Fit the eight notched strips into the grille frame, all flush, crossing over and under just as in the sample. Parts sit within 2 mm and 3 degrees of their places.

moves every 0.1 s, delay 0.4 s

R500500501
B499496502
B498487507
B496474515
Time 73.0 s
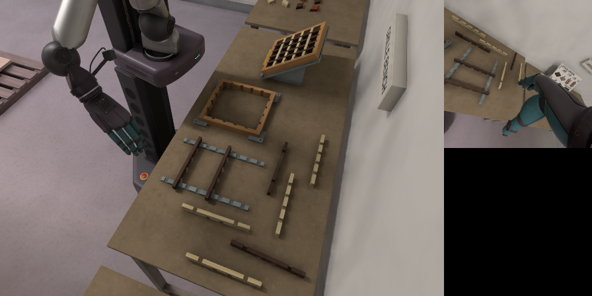C553 R438651377500600500581500442096t515488623i521606624m504606625r487607622l472604602e436554461

R498500498 B493461522
B491450528
B491442532
B491436535
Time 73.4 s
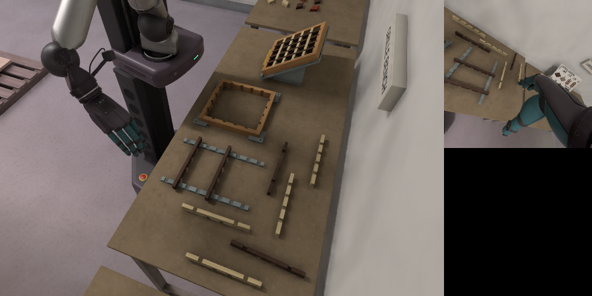C553 R437651374500600500583500444096t515488623i521606624m504606625r487607622l472604602e434554457

B490434536
B490435536
B491440534
B492446530
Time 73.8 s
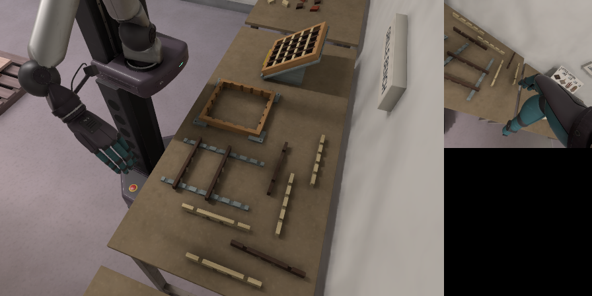C553 R431651357500600500587500451096t515488623i521606624m504606625r487607622l472604602e421554441

B493456525
B494467519
B496480512
hold
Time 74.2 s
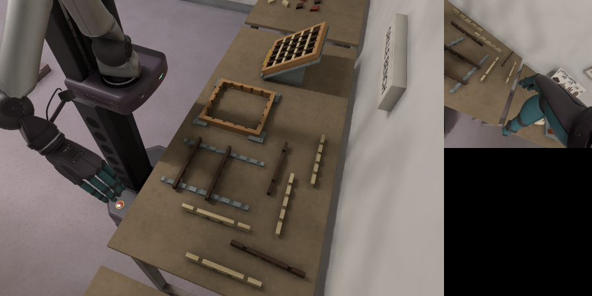C553 R427651339500600500592500460096t515488623i521606624m504606625r487607622l472604602e409554421

hold
hold
hold
hold
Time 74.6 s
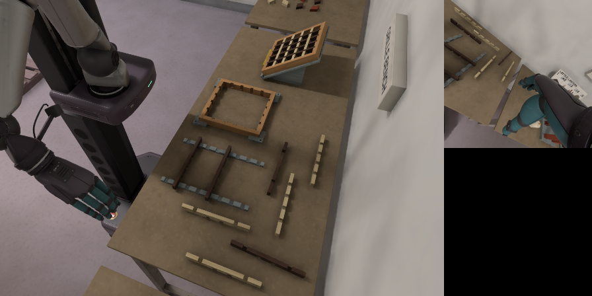C553 R426651332500600500593500464096t515488623i521606624m504606625r487607622l472604602e405553414

hold
hold
hold
hold
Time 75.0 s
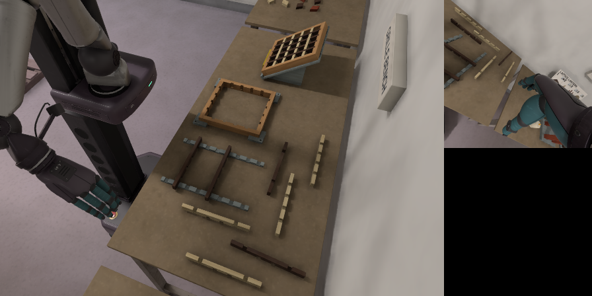C553 R427651332500600500593500463096t515488623i521606624m504606625r487607622l472604602e405554413

Rr500497501
Ri501500500m501500500r500476499l501488505
Ri502500500m502500500r501442481l505457504
Rr502440455l507437481
Ri502500500r502462451l505450456
Rr501489467l503478458
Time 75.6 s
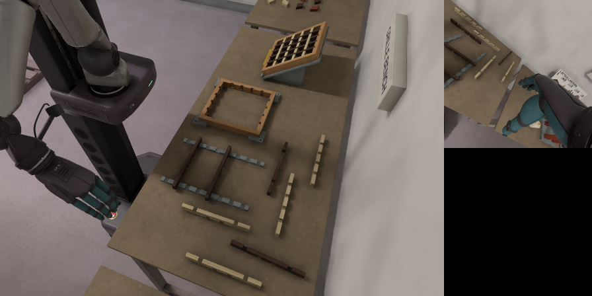C553 R427651332500600500593500463096t515488623i521606624m504606625r487600623l472602604e405554413

Rr501499488
Rl500501492
R503501501t500508501i500489501m500492500r500501496l500501495
R513505504t500512501i500485501m500488500
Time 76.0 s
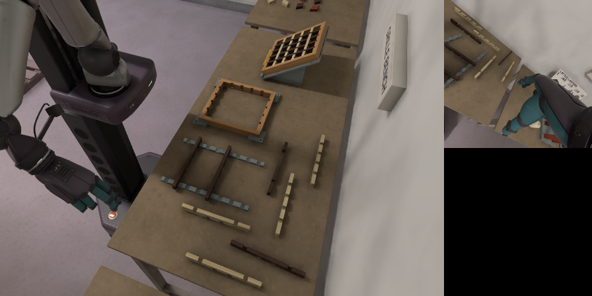C553 R427651332500600500593500463096t515488623i524605624m506606625r489540573l478538569e405554413

R526510507t500513501i500487500m500488500r500500497
R540516510t500512500i500489500m500488500
R551521513t500513500i500488500m500488500
R562525515t500513500i500488500m500488500
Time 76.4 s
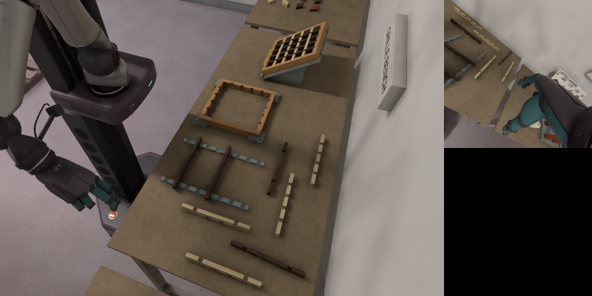C553 R428652332500600500593500463087t515495624i524595626m506599625r490540567l478539560e405554413

R568528516t500512500i500488500m501488500
R571529517500499500500t500511500i500493500m501488500
R571530517t500509500i500495500m500490500
R572530518t500502500i500496500m500495500
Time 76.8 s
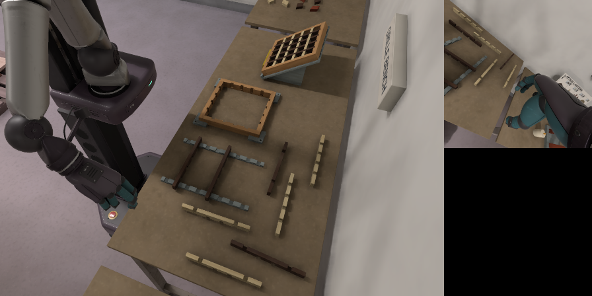C553 R444658336500600500593500463057t515510624i524580625m506584625r490540566l478539559e409554412

R572530518t500503500m500497500
R572530518t500504499i500497499m500497499
R571530518t500501500i500499500m500499500
R571530517t500505499i500497499m500497499r500500499
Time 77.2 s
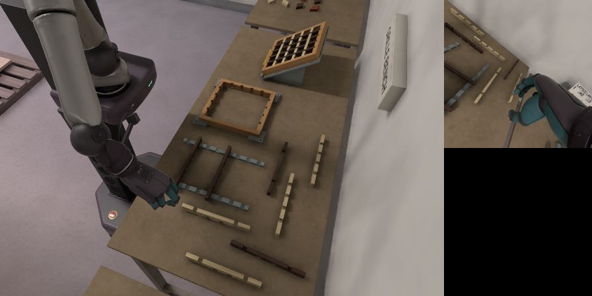C553 R469669341499600501593501464036t515521624i524572625m506572625r490540566l478539559e416557406

R571530517499499499500t500499500i500501500m500501500r500501500
R571530517t500500501i500501500r500501500
R571530517t500498501
R571530517
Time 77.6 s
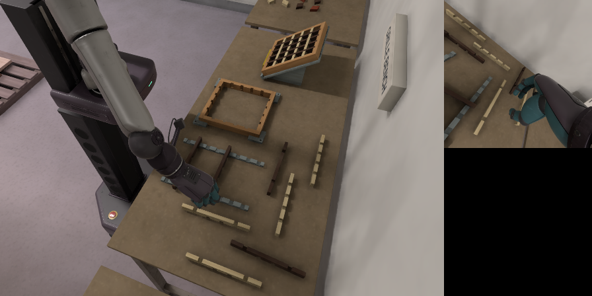C553 R494680346499600501593501464031t515524624i524569625m506569625r490540566l478539559e427563398

R571531517r500499500
R570532516
R568532516
R561530514
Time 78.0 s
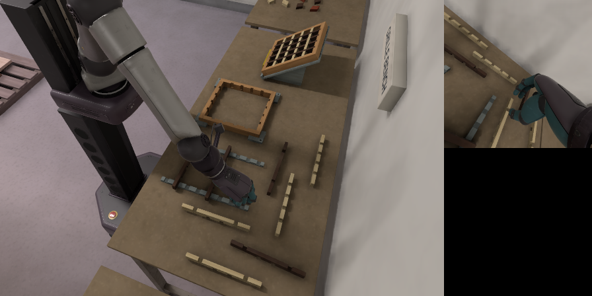C553 R518690352500600501594501465032t515523625i524570625m506570625r490541566l478539559e445573394

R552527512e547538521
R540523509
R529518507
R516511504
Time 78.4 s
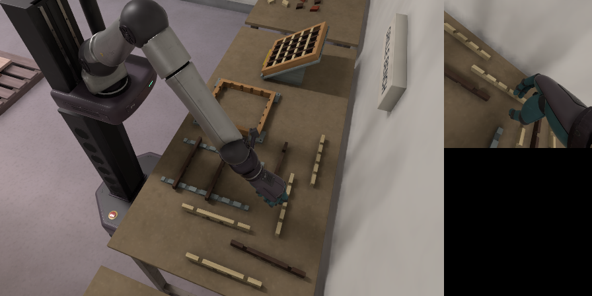C553 R542702357500600501594501465032t515523625i524570625m506570625r490540566l478539559e465586399

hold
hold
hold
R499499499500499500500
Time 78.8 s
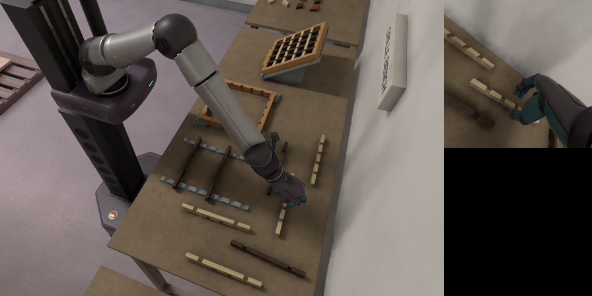C553 R554709360500600500594500465032t515523625i524570625m506570625r490540566l478539559e476596404

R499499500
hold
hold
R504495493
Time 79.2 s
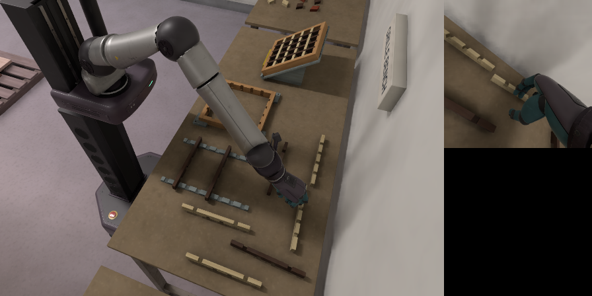C553 R555709360500600500594500465032t515523625i524570625m506570625r490540566l478539559e476596403

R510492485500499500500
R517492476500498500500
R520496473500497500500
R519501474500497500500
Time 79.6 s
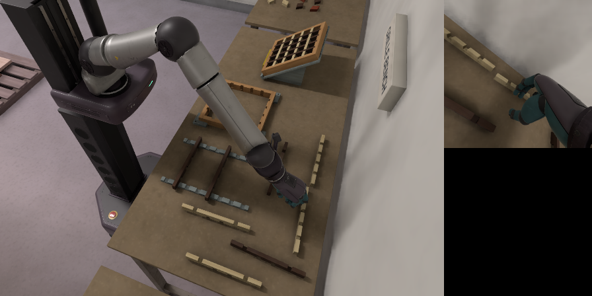C553 R555709359500600500594500466032t515523625i524570625m506570625r490540566l478539559e476597403

R516504478
R509504487499498499500
R504502494499499499500
hold
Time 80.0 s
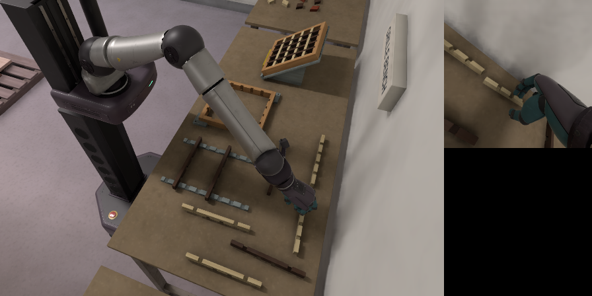C553 R561707351499600500595501469032t515523625i524570625m506570625r490540566l478539559e479604402

hold
hold
hold
hold
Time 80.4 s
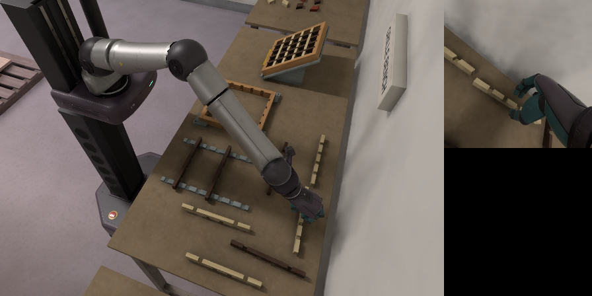C553 R564709347500600500595500470032t515523625i524570625m506570625r490540566l478539559e480609401

hold
R498498500
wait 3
R502509498
R505519495501501500500
R504524495
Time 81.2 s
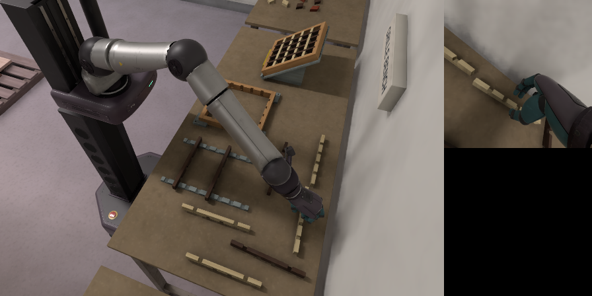C553 R564708347500600499595500470032t515523625i524570625m506570625r490540566l478539559e480608401

R502521497
R500513500
hold
hold
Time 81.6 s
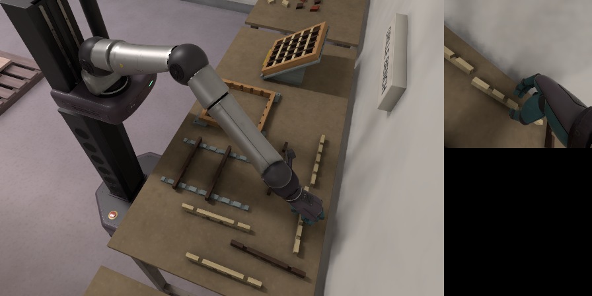C553 R565713346500600500595500470032t515523625i524570625m506570625r490540566l478539559e481614399

hold
R498499500t500506499i500496500m500496500
hold
Rt500506500m500496501
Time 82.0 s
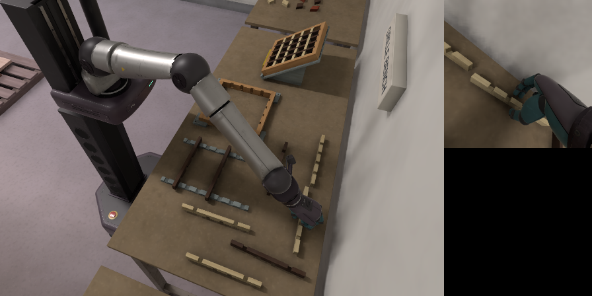C553 R565717346500600500595500469032t515523625i524570625m506570625r490540566l478539559e482617399

Ri500496500m500496500
Rt500503500i500496500m500495500
Rt500504500i500496500m500495500
Rt500505500i500496500m500495500
Ri500496500m500495500
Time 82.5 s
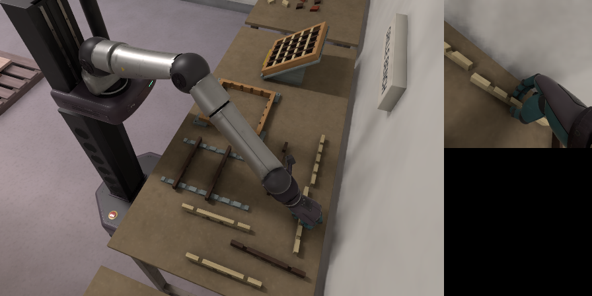C553 R565717346500600500595500469022t515529624i524566625m506566625r490540566l478539559e481617398

Rt500504500i500496500m500495500
Rt499500500i500496500m500495500
Ri500496500m500500499
Rt500501499i500496500m500501499l500499497
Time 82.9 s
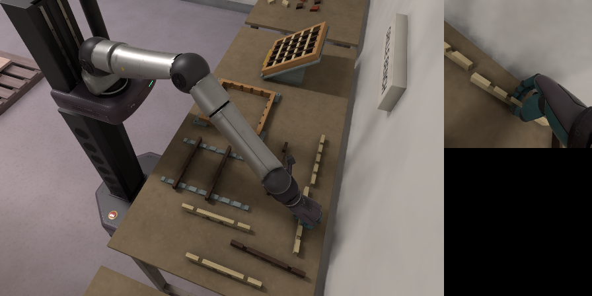C553 R565717346500600500595500469012t515533625i524561625m506560625r490540566l478539559e481617398

R499500500m500502500
Rm500501500
Rl501499498
Rl501499498
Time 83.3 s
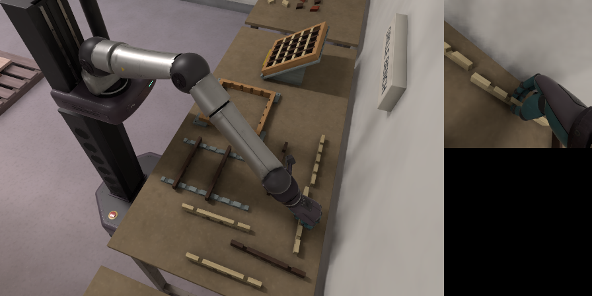C553 R565717346500600500595500469010t515532625i524557626m507558625r490540566l478539559e481617398

hold
hold
hold
hold
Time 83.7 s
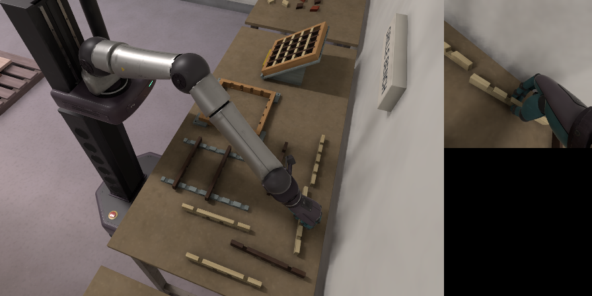C553 R565717345500600500595500469011t515532625i524556626m507559625r490540566l479538556e481617398

hold
Rt500501500m500495500l500502505
hold
Rm500495500l500501504
Rt501506498i499497499m500500499
Rt501513496i499495498m499497498r500501498l500500498
Rt502519494i498492497m499494496r500500497
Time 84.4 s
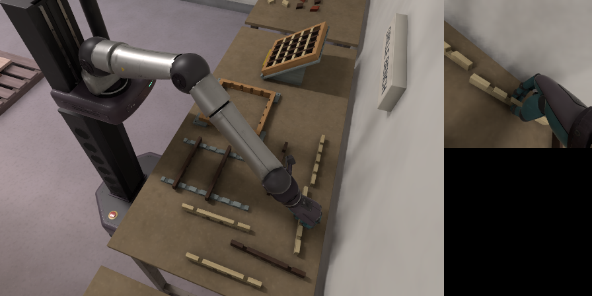C553 R565717345500600500595500469010t515532625i524556626m507557625r490540566l479538557e481617398

Rt502519494i498491496m499492496r500500497l501500497
Rt502517494r500500498
Rl501499498
Rl501499498
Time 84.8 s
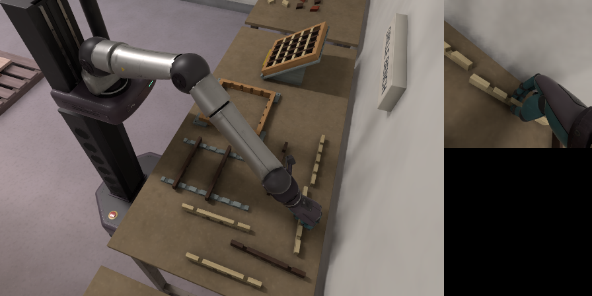C553 R565717345500600500595500469008t515533624i524555626m506556625r490540565l479539558e481617398

hold
hold
hold
hold
hold
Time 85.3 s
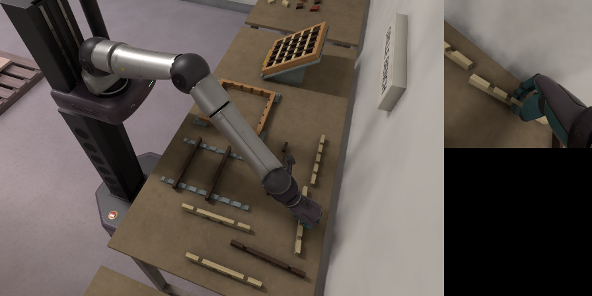C553 R565717345500600500595500469007t515534624i524555625m506556625r490540562l480538555e481617398

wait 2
R499486501
R498474503
R494464514
R487466529
R479473549500500499500
R472481563501501499500
R469488573
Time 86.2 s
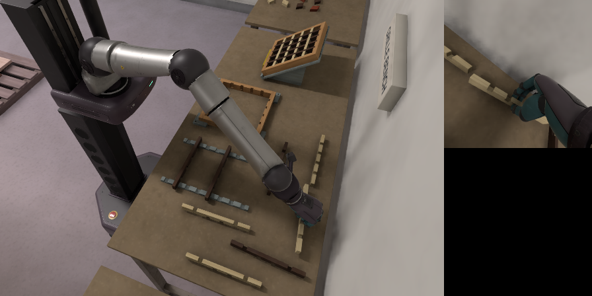C553 R565711346500600500595500469007t515534624i524555625m506556625r490540562l480538555e481611400

R468492576501501500500
R467495576501501500500
R467497576501501499500
R467497575
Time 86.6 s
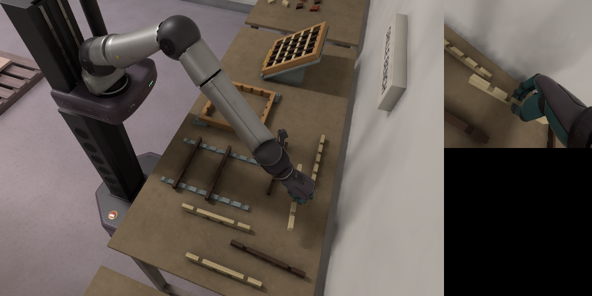C553 R557703366502600501595499468007t515534624i524555625m506556625r490540562l480538555e474592406

R467498576502500499500e481483497
R467498576e487487502
R467499575502501500500e492490506
R468499575
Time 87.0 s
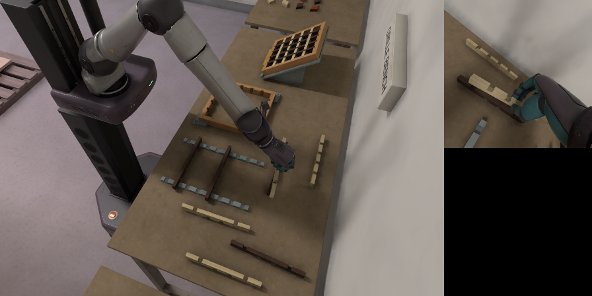C553 R547702392503600501594498467007t515534624i524555625m506556625r490540562l480538555e466580408

R468501576501501499500
R467501576501501499500
R467502576501501499500
R467502575501501499500e515502529
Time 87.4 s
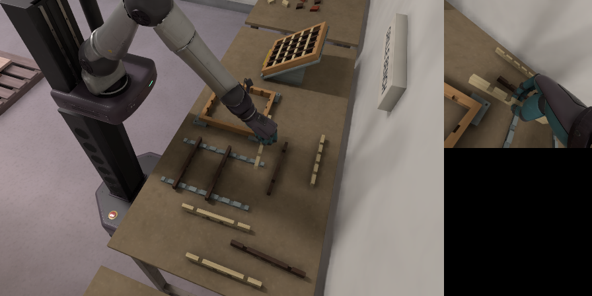C553 R536701418504600503594498466007t515534624i524555625m506556625r490540562l480538555e462576409

R468503574
R470504568501501500500
R474505560501501500500
R479507547
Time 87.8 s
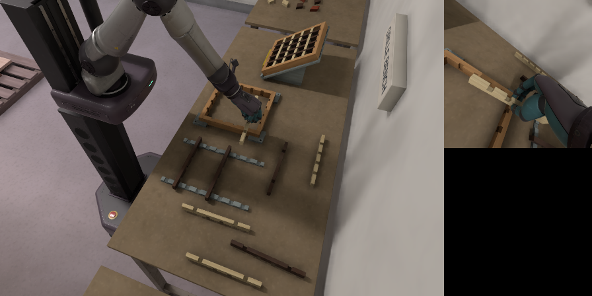C553 R526702445505600504594496465007t515534624i524555625m506556625r490540562l480538555e466575418

R484508535501500499500
R489506521
hold
hold
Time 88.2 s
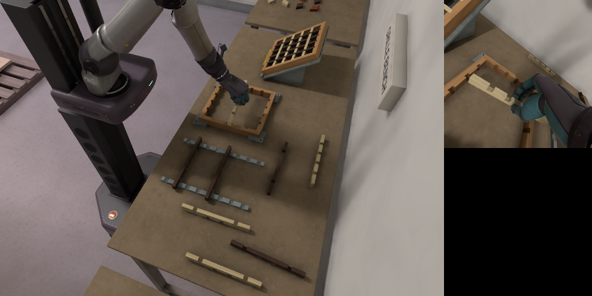C553 R517704467506600504593496464007t515534624i524555625m506556625r490540562l480538555e472578429

hold
hold
R500500498500503500500
R500502497500505501500
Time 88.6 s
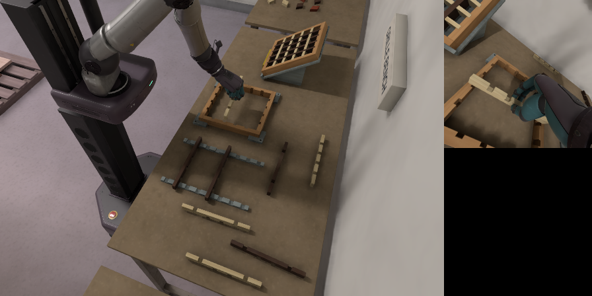C553 R515705472506600505593496464007t515534624i524555625m506556625r490540562l480538555e474580433

R500503498
R500504499
R499506499
R499508499
R499512499
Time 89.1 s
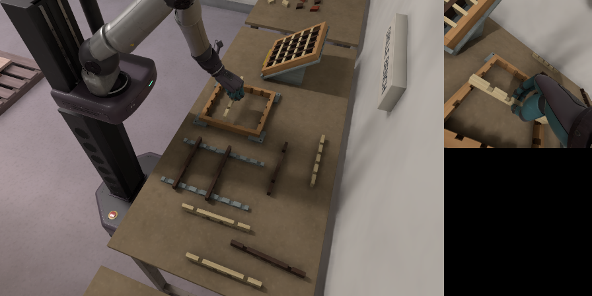C553 R515706472506600505592497460007t515534624i524555625m506556625r490540562l480538555e475580433

R499513499
R498510498
R497505497499500499500
R498502497498500500500
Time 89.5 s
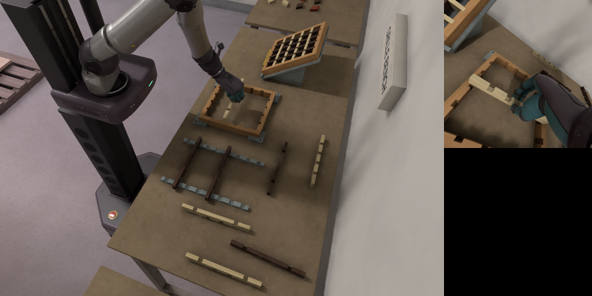C553 R515709472505600505592497460007t515534624i524555625m506556625r490540562l480538555e477583433

R498502498496500501500
R499504499495501502500
R499506500494501502500
R499507501
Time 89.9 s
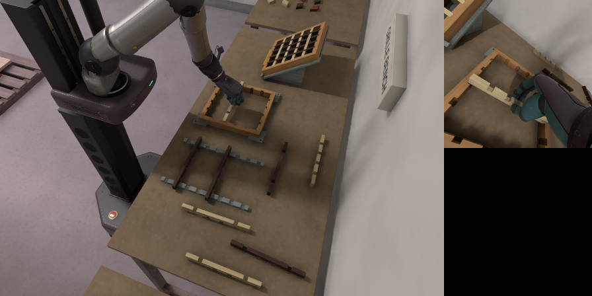C553 R515712471506600504592496460007t515534624i524555625m506556625r490540562l480538555e479585434

R499507501e507510503
R500506500
R499505500
R499503500
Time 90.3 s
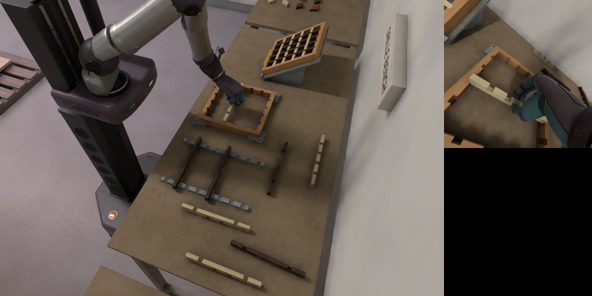C553 R515714471504600498591496460007t515534624i524555625m506556625r490540562l480538555e480587437

hold
R499500500
hold
hold
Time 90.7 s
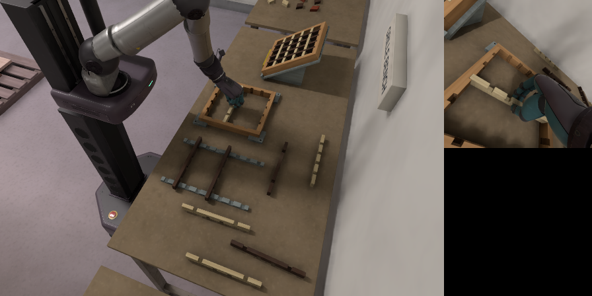C553 R515716471503600497591496459007t515534624i524555625m506556625r490540562l480538555e482589437

Rt501508497i499496498m500496498l500500499
R499499500t501500500i500500501m500499500l500500499
R499498500t500498500i500502500m500502500l500500501
Rt500496500i500504500m500504500l500500501
R499496500t500490500i501513500m500513500r500500501
R499492499t500489500i500514500m500513500r500500502l500500502
R500485498t500495500i499510500m500509500
R504480494r500500502
R518479482500499500500r500500502l500500501
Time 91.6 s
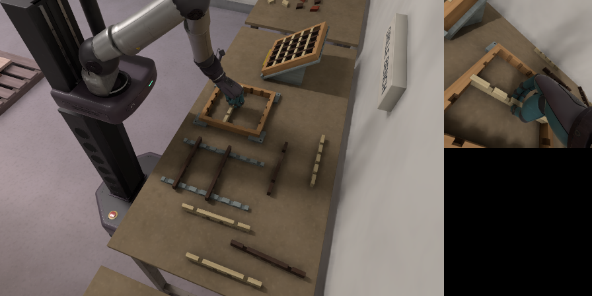C553 R515716472503600497591496459014t514530624i524558625m506559625r490540563l479538555e482589437

R534480468l500500501
R549485455501499501500
R557488447l500501501
R561492444501499501500e496503469
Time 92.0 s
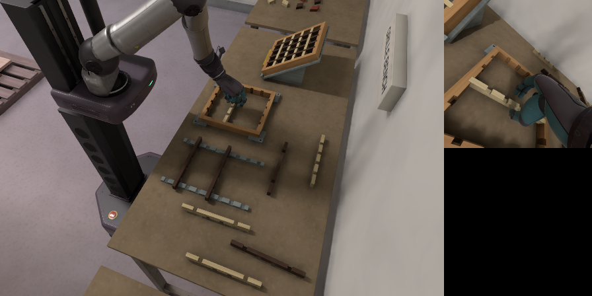C553 R516711471503600497591496460033t515523624i524570625m506570625r490540565l479538557e478584435

R562494443e500509472
R562496443501499500500l501500501e503514473
R562497442500499500500
R562498442500499500500
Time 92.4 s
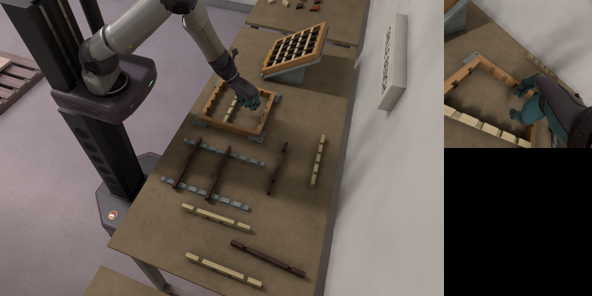C553 R532706456502600498592497461032t515523624i523570625m506570625r490540566l478538558e474581426

R562499443500499500500
R562501443501499500500
R561502444501499500500
R557504448
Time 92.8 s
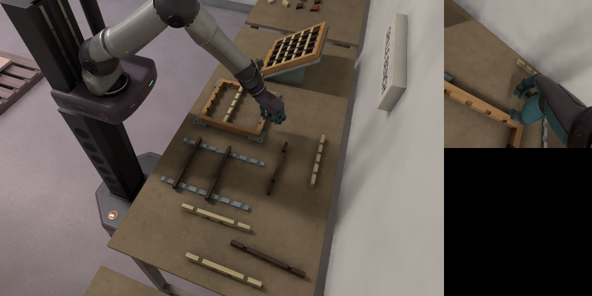C553 R554705436501600499592499462032t515523624i523570625m506570625r490540566l479539559e476587417

R550505453501499500500
R539508463
R529509472500499500500
R516507484
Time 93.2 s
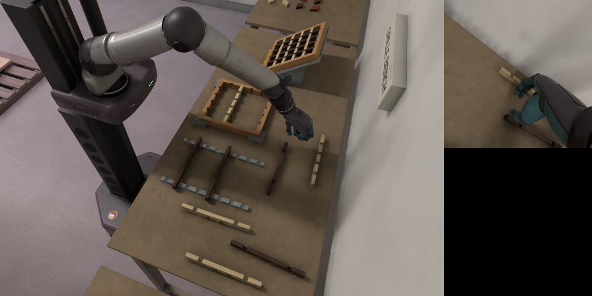C553 R576706416500600500593500463032t515523624i523570625m506570625r490540566l479539559e481602407

hold
hold
R499500500
hold
